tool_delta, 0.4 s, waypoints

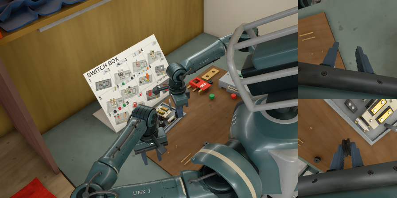R 26 854 901, 0 100 0, -24 0 97, 16. L -85 814 639, 0 100 0, -96 0 -28, 39. Base. Camera 957, -8 64 76, 99 12 0

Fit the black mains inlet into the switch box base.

R511531493500500558495 L499500500 B500500500
